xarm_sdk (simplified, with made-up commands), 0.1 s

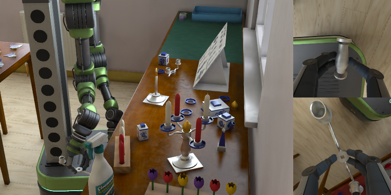R 55 -488 513, 0 0 -100, 75 66 0, 22, tips 0 -20 145, 12 19 146, -12 18 146. L 188 -146 311, 0 0 -100, -15 -99 0, 26, tips 0 22 145, 12 -21 147, -12 -21 147. Base. Camera 291 -1853 1578, 4 88 -47, 100 -5 0
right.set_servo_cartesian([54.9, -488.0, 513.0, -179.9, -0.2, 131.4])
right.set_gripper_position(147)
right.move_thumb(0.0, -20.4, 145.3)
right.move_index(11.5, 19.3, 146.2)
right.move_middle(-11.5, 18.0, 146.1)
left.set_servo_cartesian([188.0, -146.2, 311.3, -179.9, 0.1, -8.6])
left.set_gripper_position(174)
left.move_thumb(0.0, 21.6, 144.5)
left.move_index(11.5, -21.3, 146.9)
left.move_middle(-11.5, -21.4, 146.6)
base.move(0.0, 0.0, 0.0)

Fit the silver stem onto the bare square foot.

right.set_servo_cartesian([54.8, -487.8, 513.8, -179.9, -0.2, 131.4])
right.set_gripper_position(49)
right.move_thumb(0.0, -9.8, 141.9)
right.move_index(11.5, 8.2, 142.2)
right.move_middle(-11.5, 8.8, 143.4)
left.set_servo_cartesian([187.7, -137.3, 364.3, -179.8, 0.1, -8.5])
left.set_gripper_position(73)
left.move_thumb(0.0, 1.4, 136.2)
left.move_index(11.5, -4.2, 141.0)
left.move_middle(-11.5, -4.3, 140.6)
base.move(-0.1, -0.2, 0.0)
